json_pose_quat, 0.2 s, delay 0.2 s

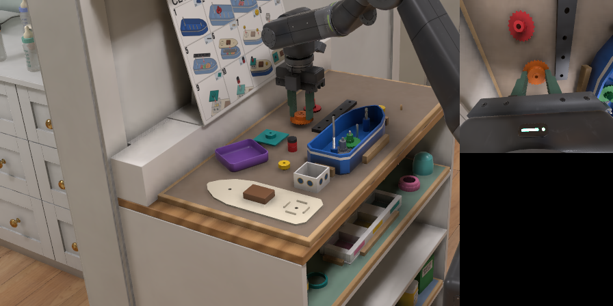R 610 -279 48, 0 0 -100, -99 14 0, 35. Base. Camera -49 1303 857, 43 -77 -47, -89 -44 -8
{"arm": {"position": [0.610, -0.279, 0.048], "rotation": [0.000, -0.655, 0.756, 0.002], "gripper": 0.035}, "base": [0.000, 0.000, 0.000]}

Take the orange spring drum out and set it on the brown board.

{"arm": {"position": [0.609, -0.279, 0.047], "gripper": 0.049}}
